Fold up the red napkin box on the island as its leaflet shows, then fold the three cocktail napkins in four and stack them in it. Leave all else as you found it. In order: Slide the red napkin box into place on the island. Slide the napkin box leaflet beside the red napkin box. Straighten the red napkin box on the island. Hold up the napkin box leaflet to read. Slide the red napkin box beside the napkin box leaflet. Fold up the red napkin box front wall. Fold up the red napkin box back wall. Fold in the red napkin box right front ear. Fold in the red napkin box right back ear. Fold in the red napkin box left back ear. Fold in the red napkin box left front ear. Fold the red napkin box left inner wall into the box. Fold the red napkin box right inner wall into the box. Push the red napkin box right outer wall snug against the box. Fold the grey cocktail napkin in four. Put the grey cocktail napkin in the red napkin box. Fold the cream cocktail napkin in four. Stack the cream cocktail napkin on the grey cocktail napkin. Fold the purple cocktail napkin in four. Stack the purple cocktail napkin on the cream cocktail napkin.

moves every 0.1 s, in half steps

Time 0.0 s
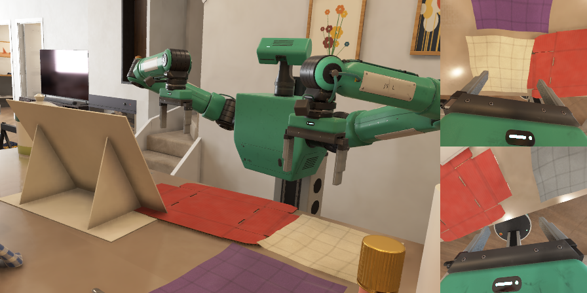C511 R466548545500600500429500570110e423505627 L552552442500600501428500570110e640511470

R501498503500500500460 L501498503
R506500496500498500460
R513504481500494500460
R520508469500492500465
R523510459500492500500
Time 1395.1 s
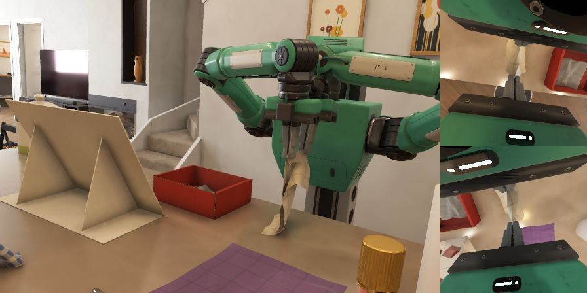C511 R540543453503600504581500442002e496496533 L552544468488598483418500558003e646501446

R471466532 L471468532
R471472532 L471470532
R471474532 L470472532
R470476532 L470476532
R470478532 L471480532
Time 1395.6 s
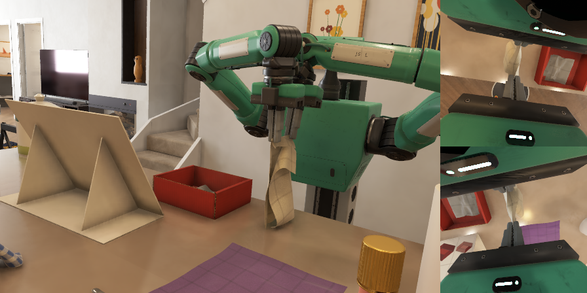C511 R532536461503600503581500442002e488492540 L544537476488598483418500558003e636496449

R472482530 L474484531e467480516
R473484529 L474486531
R475486529 L475486529
R475486527e483492524 L475488527499500502500
R479488524 L479488524
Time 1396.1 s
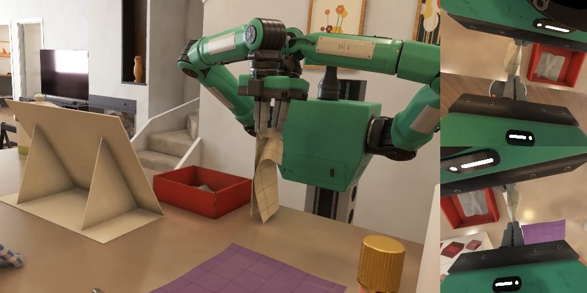C511 R525533468503600503581500442002e482490548 L537533483487598482418500558003e628491453

R481490523 L481490523
R482492521 L484490520
R485492518 L485492518
R488492515 L488492517
R491494514 L491494514
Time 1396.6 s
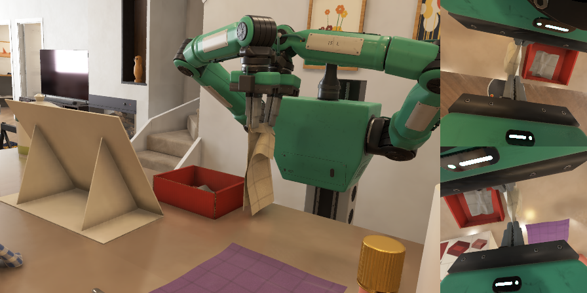C511 R521531473503600504581500442002e478489553 L533531488487598482418500558003e622489455

R495496509 L495496509
hold
hold
hold
hold
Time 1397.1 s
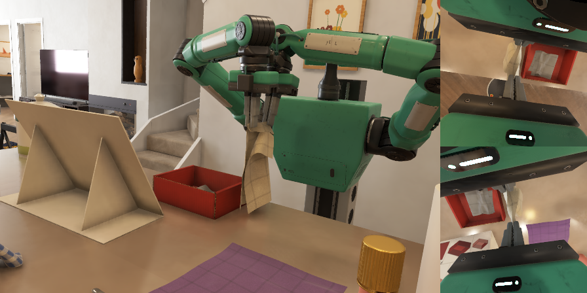C511 R521531473503600504581500442002e478489553 L532531488487598482418499558003e621489456

hold
R502498501 L504500501
hold
hold
hold
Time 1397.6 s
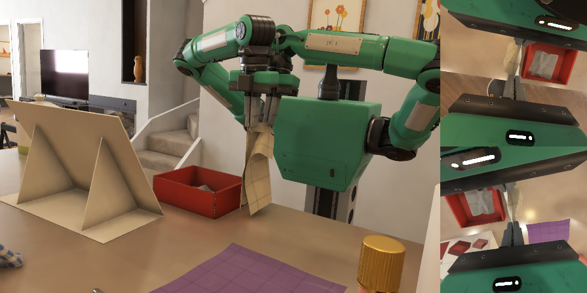C511 R521531473503600504581500442002e478489553 L532531488487598482418499558003e621489456

hold
hold
hold
hold
hold
R499496504 L496496505499500497500
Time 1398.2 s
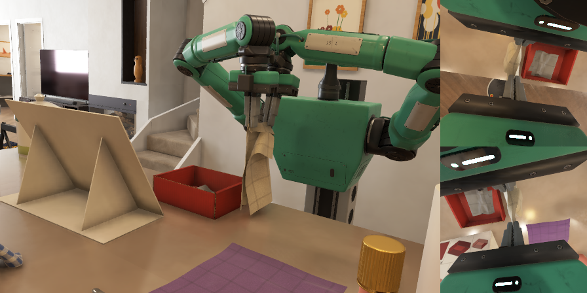C511 R521531473503600504581500442002e478489553 L532531488487598482418500558003e621489456

R495496507499498502500 L492494510
R490496511 L489498513
R485498512 L487500512
R483498513 L485502514
R483500513 L483502513
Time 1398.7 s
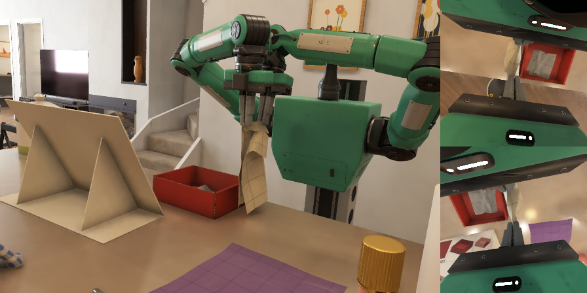C511 R517530475502600504582500443002e476489556 L529531491488598482418501558003e617488458

R482500515 L482502515
R482500515 L482502515
R479500516 L481504517
R479502516 L481506519
R477502517 L479506518e474498512
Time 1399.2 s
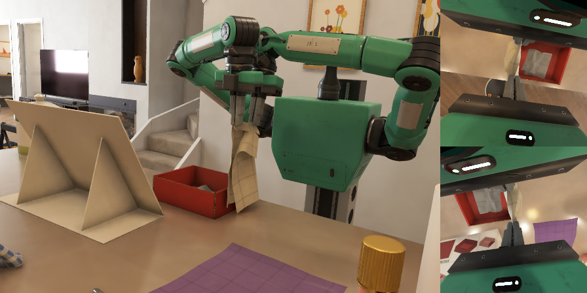C511 R511531479502600504582500443002e472490560 L523533494488598482418501558003e611488460

R476504519 L477506517e474498512
R476504519 L477508517e473502511
R476508519 L478510520
R476510519 L478510520
R476510519 L478512520
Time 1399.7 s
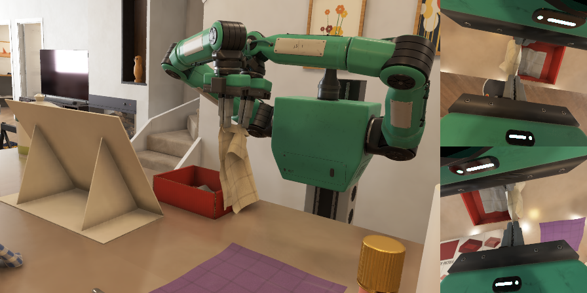C511 R504534484502600504582500443002e467492566 L516536499488598482418501558003e604488463

R476510519 L479514518
R476512519 L478514520
R476514519 L478516520
R477516517 L478516520
R477516517 L479516518
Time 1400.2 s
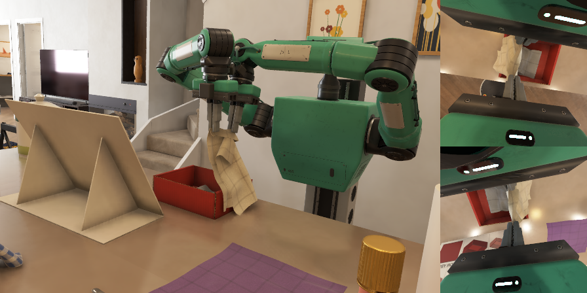C511 R497538489503600503582500443002e462495571 L509540504488598482418501558003e596490466

R477518517e487508519 L479516518
R476518519 L481516519
R479514518 L481516519
R479516518 L481518517
R479516518 L481518517e476506513
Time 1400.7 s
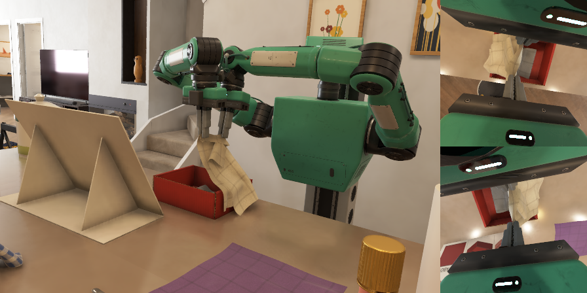C511 R491543493503600504582500443002e458497577 L503545508488598482418501558003e590492470

R479516518 L481516517
R481514517 L481514517
R482514515 L484514515
R482514515 L484514515
R482514515 L484514515
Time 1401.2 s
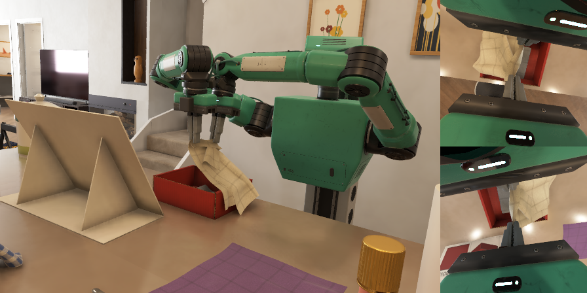C511 R485548498503600503582500443002e454501583 L497549512488598482418501558003e584494474

R482512515 L484512515
R483512513 L485512514
R485512514 L487512512
R487510512 L489510513
R488508510 L489508513
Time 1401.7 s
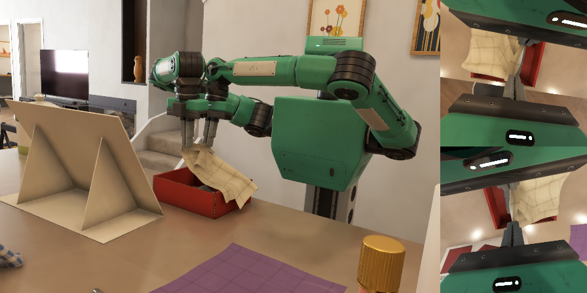C511 R480551501503600504582500443002e452503587 L493553515488598482418501558003e579496477

R488508510 L490508509
R488508509 L490508509
R491506507 L493506508
R494504506 L495504507
hold
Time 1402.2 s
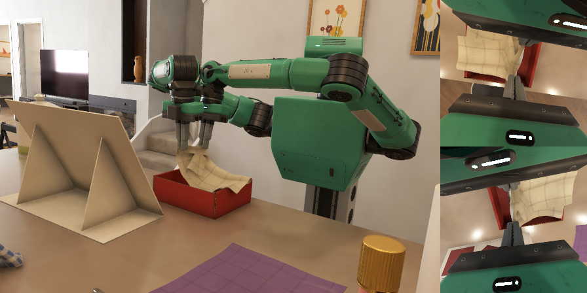C511 R477553503503600503582500443002e450505590 L490555517488598482418501558003e576498479

R501498503 L503500503
hold
hold
hold
R503498499
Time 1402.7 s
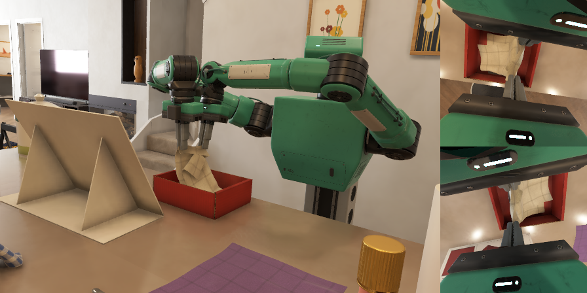C511 R477553503503600504582500443002e450505590 L490555517488598482418501558003e576498479

hold
hold
hold
hold
hold
R507490498 L506490500502500501500
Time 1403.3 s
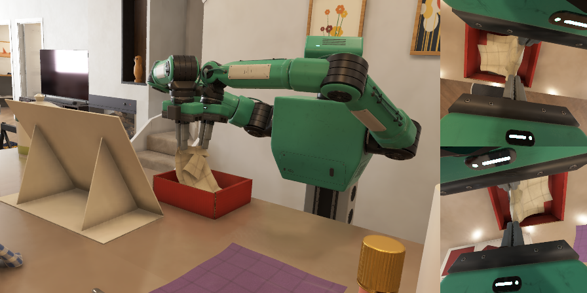C511 R477553503503600504582500443002e450506590 L490555517488598482418501558003e576498479

R510484495499502502500 L510482497e510492497
R513480492 L513476494
R513478492 L513476492
R514474490500500500500 L513474492
R516474491 L513474492
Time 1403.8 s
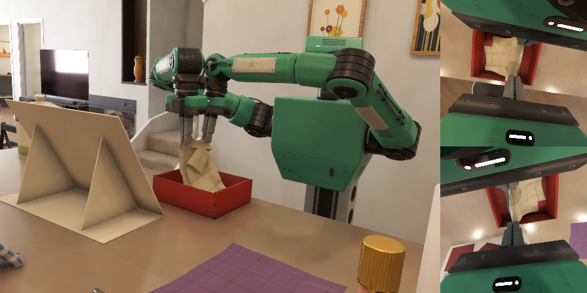C511 R480548501502600504582500442002e452503588 L492549516488598482418500558003e579495478

R517472489 L515470493
R517470489e512482483 L518468492
R519468488 L519466490
R522464487 L519464488
R520464486 L519464488
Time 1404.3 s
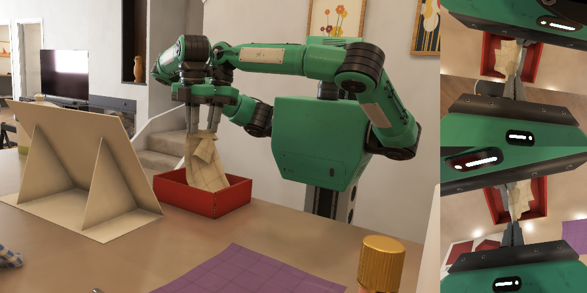C511 R484540498502600504582500442002e455498584 L496541513488598482418500558003e583492476

R520464486 L519464488
R520462486 L519462488e518484496
R522462485 L520460486e520482497
R522460485 L522460485
R523460483 L522460485
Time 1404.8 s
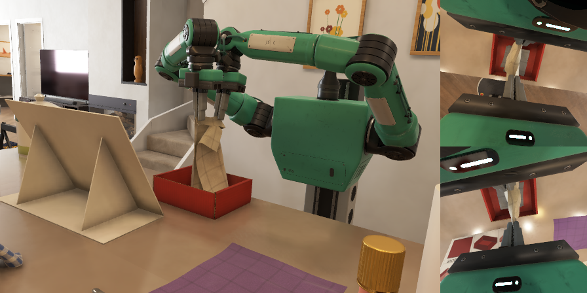C511 R489530494502600504582500442002e459494579 L501531509488598483418500558003e588487475

R524460481 L521458482
R524460481 L524458481
R524460481 L524460481
R527462478 L524462479
R530464477 L527464478
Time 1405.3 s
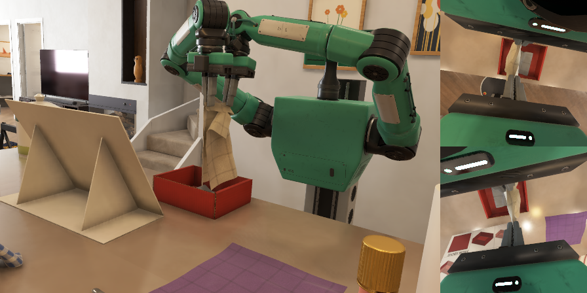C511 R495520488502600504581500442002e465489572 L506521503488598483418500558003e594484473

R530466475 L530466477
R533470473 L533468473e529490489
R533474472e534484465 L533474472e532490488
R533480472e534486465 L533480472
R536486470e530492464 L533486472
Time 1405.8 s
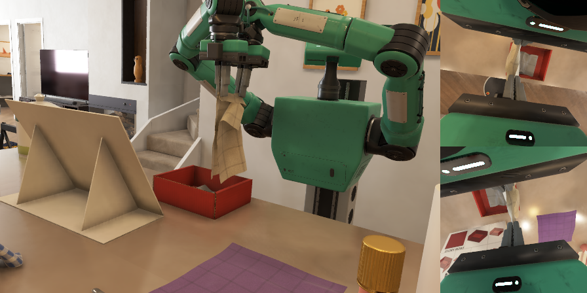C511 R503514480502600504581501442002e473484564 L514514496487598483418500558003e603481469

R534494470e528498463 L534492470
R534498470e526500463 L534498470
R533504472e525502466 L535502472
R531508473 L533506473
R530514477 L530512475
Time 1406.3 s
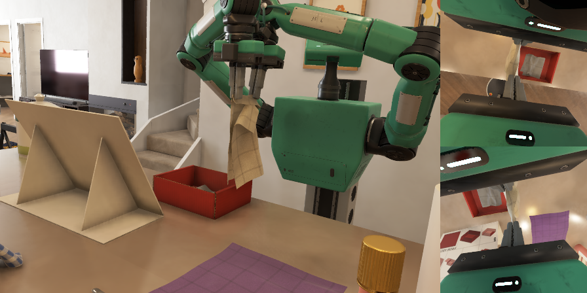C511 R511515472502600504581501442002e480484556 L523515488487598483418500558003e612483463

R526516480 L527518478
R521520482 L523522483
R519522483 L518522485
R517524487 L515522488
R514524490 L514522490
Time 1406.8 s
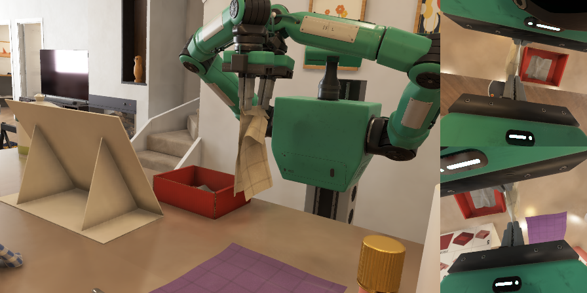C511 R516521467502600504581501442002e483486550 L528521483488598482418500558003e618487458

R511522493 L512522491
R510520495 L511520493
R508518494 L508516494
R508514496 L508514496
R505508498
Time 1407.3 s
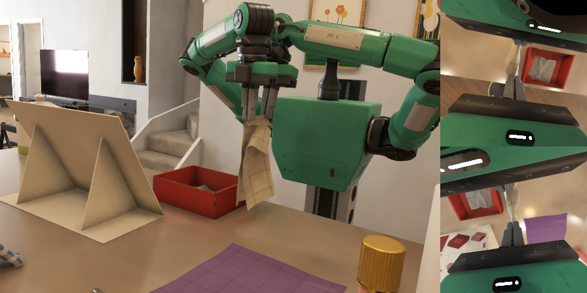C511 R518526465502600504581501442002e483488548 L530526481488598483418500558003e620490455

hold
hold
hold
hold
L501500503
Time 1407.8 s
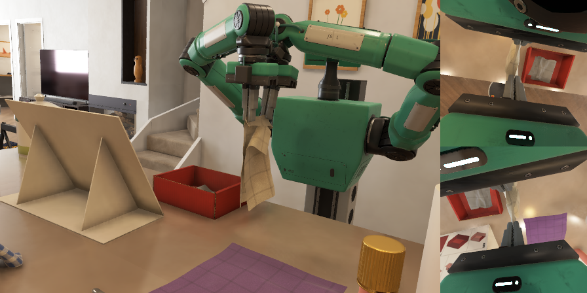C511 R518526465502600504581501442002e483488548 L530526481488598483418500558003e620490455

hold
hold
hold
hold
hold
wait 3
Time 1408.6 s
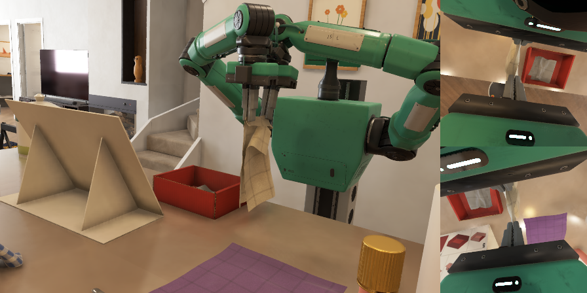C511 R518526465502600504581501442002e483488548 L530526481488598483418500558003e620490455

hold
hold
R503506503 L504506501
R506512502500498500500 L507516498
R507518498 L508522496
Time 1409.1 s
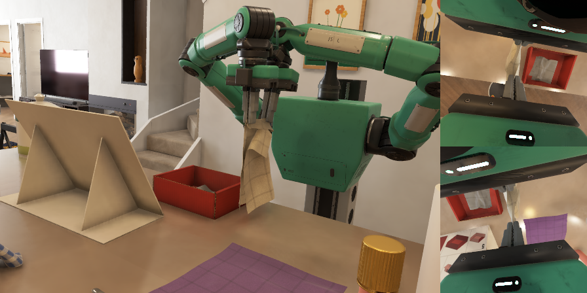C511 R519528465502600504582501443002e483489548 L531529480488598483418500558003e621491455

R508520496 L508522496
R510522497 L508522496
R510524497 L510522495e509508493
R510526495 L512524496
R513526494 L513524494
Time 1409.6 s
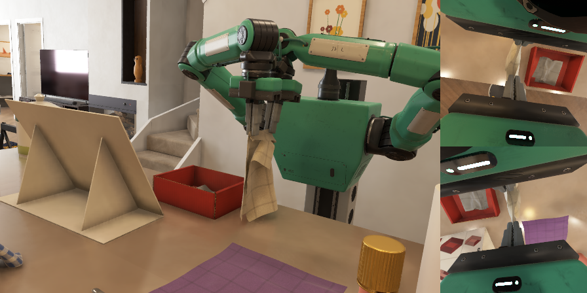C511 R521535463502600504582501443002e482491546 L533536479488598482418500558003e624493452

R513526492 L513528492
R514526490 L514528490
R517528489 L517526489
R519528490 L519526490
R521526488 L521526488
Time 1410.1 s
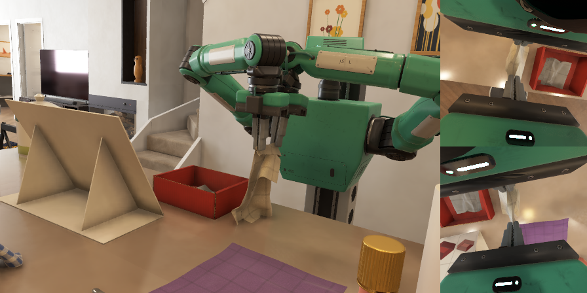C511 R525543460502600504582501443002e484494542 L537543475488598483418500558003e628498449

R522526487 L522526487
R524526485 L522526485
R524526485 L524528485
R524526485498500499500 L524526485
R526526486 L525526483e529514491
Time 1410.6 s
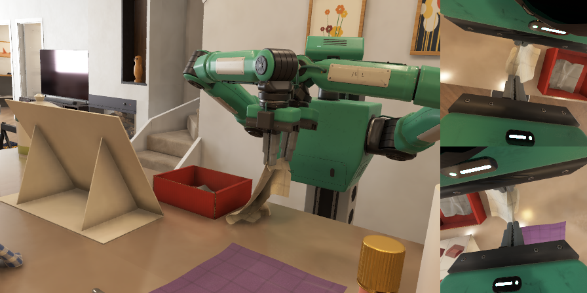C511 R532550455502600503582500443002e488498537 L543551470488598483418500558003e635503446

R526528486 L526526486
R524528485 L526526486
R525528483 L524528485
R525528483 L525528483
R526528486 L525528483
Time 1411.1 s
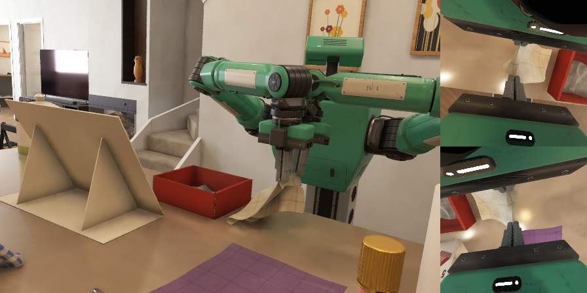C511 R539558451502600504582500443002e492502531 L550559466488598483418500558003e643507443

R524528485e524512479 L524528485
R524528485e525514477 L524528485
R524528485 L524528485
R524528487 L524528485
R524528487 L524530487
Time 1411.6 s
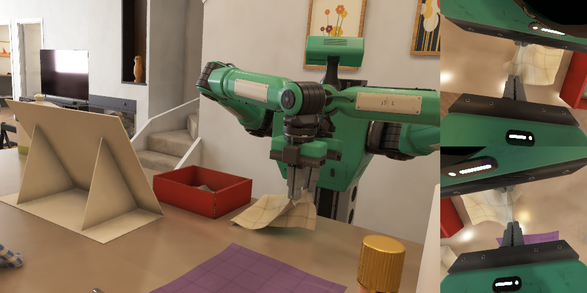C511 R545566446502600504582500443002e498506526 L557567461488598482418500558003e651513442

R524528487 L524528487
R522528487 L522526487
R522528487 L521526488
R521526488 L521526488
R521526488 L519526488
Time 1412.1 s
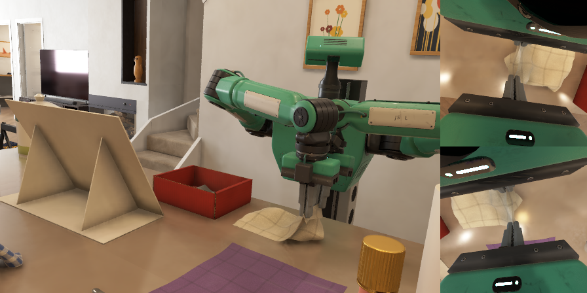C511 R552574442502600504582500443002e504511521 L563575457488598482418500558003e658518441

R519524490 L519526488
R519524490 L519526490e521512501
R518524492 L519524490
R516524491 L516520491
R516522491 L516522491
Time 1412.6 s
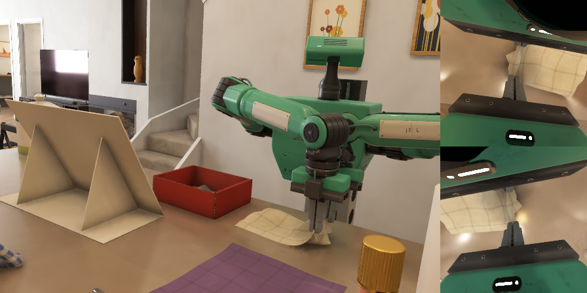C511 R556581438502600504582500443002e509515518 L568582453488598482418500558003e664522441

R515520493 L516520491
R515520493 L515520493
R515518495 L513518494
R511516493 L510516495
R510516495 L510516495
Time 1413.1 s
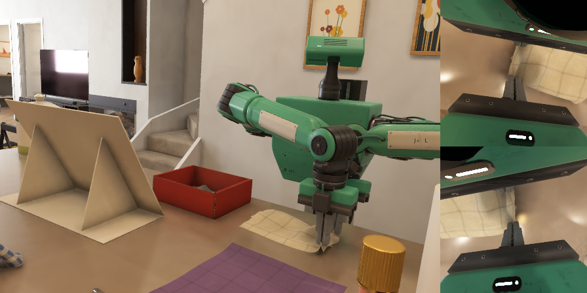C511 R560587436502600503582500443002e514520515 L572588451488598482418500558003e668525441

R510514497 L510514495
R504506499
hold
R499498504
hold
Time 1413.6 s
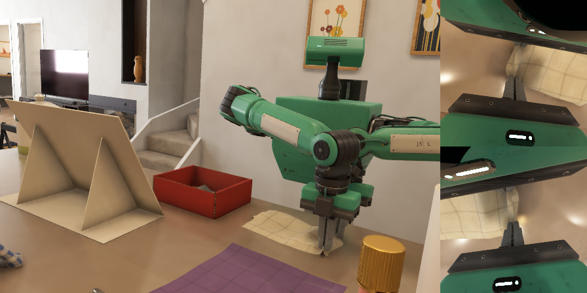C511 R561588435502600503582500443002e515521514 L573589450488598482418500558003e670527442

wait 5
R501494503 L502494501
R502490501 L504490499499500502500
R504486499 L504488499
R506486500 L504488499
R504486499 L504486499
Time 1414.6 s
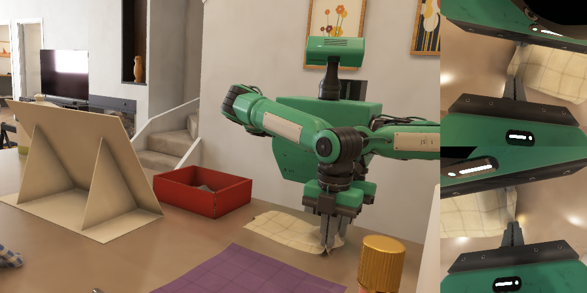C511 R562586434502600503582500443002e516520514 L574587449487598482418500558003e671526442

R503486499500502500500 L504486499
R499492504 L499490504
R495498509 L493498508
R488504510 L488504509
R488506510 L488506509
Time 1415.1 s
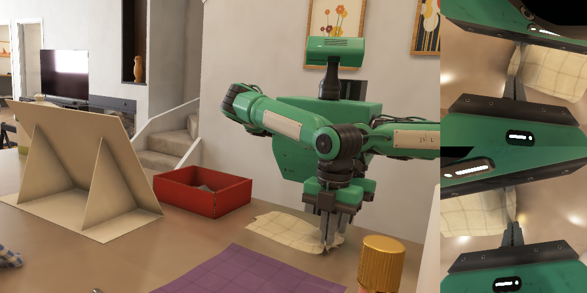C511 R561585435502600503582500442002e516520515 L573586450487598482418500558003e670526442

R490508509 L490506511
R490508509 L490508511
R490506511 L490508509
R490504509 L491506507
R491504507 L493506508e490496499
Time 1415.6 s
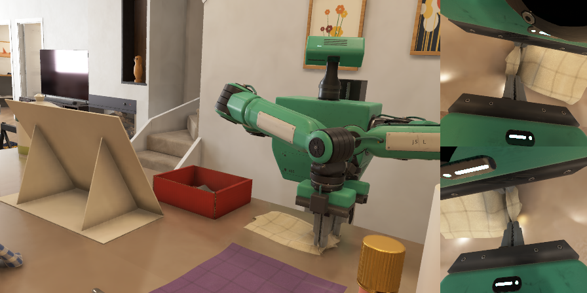C511 R559588437502600503582500442002e512520516 L570588452487598482418500558003e667526441

R493504508 L493506508
R495502507
hold
hold
hold
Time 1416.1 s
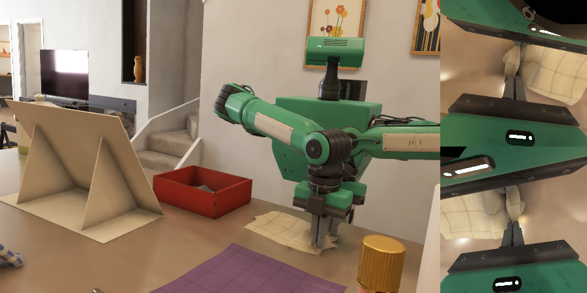C511 R558588437502600503582500442002e511520516 L569589452487598482418500558003e666526441

hold
R499500502 L499500502
R499502502 L499502502
R499502504
R499502504 L499502502
R499502504 L499502504
